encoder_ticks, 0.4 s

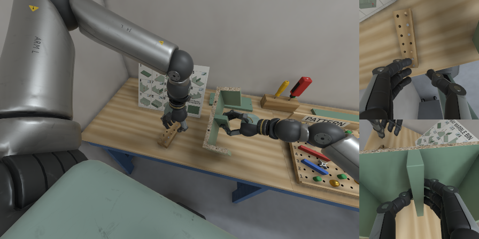R joints 60 46 -68 109 -40 1 121, 557 8 158, 24 82 -52, 87 6 48, 11, tips 0 -17 145, 23 12 146, 0 12 147, -23 12 146. L joints 125 35 -126 126 -68 12 -109, 438 206 155, 2 10 -99, -23 -97 -11, 32, tips 0 26 145, 23 -24 147, 0 -24 147, -23 -24 146. Torso joints 714. Base. Camera 126 33 636, 57 27 -77, 43 -90 0
2726,2575,1273,3285,1593,2063,3425,11,0,-17,145,23,12,146,0,12,147,-23,12,146,3467,2445,609,3481,1276,2186,803,32,0,26,145,23,-24,147,0,-24,147,-23,-24,146,714,0,0,2048

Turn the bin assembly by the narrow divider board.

2607,2566,1312,3287,1689,2033,3596,0,0,17,125,23,-9,135,0,-10,136,-23,-9,136,3466,2445,609,3481,1276,2185,804,32,0,26,145,23,-24,146,0,-23,146,-23,-24,146,715,0,0,2048
